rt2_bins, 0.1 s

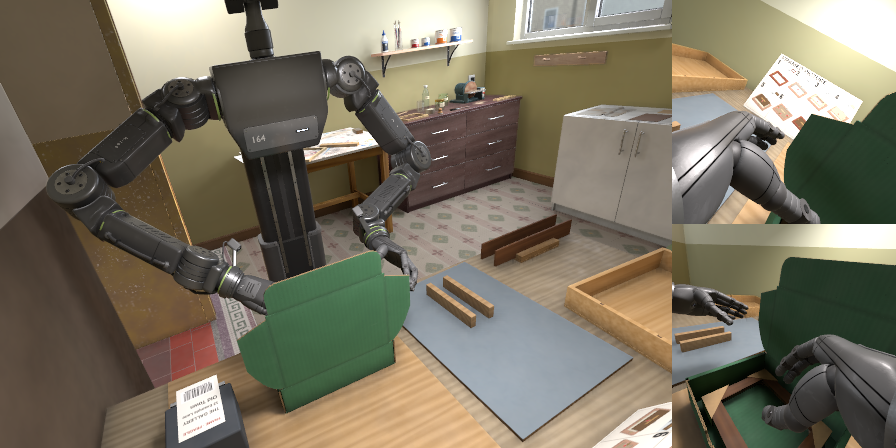R 440 -114 984, -15 56 -82, 84 51 20, 35, tips 12 16 104, 20 63 105, 5 63 105, -9 34 55, -18 33 50. L 483 93 998, 69 -64 -35, -68 -73 0, 81, tips 12 10 103, 18 -88 105, 3 -90 105, -11 -90 102, -24 -87 86. Base. Camera 1050 -178 1442, -86 27 -43, 35 93 -13

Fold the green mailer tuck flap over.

0 129 130 131 132 117 118 145 128 128 128 128 128 128 128 128 128 128 128 128 128 128 128 128 128 128 128 128 128 0 128 128 128 128 128 128 128 128 128 128 128 128 128 128 128 128 128 128
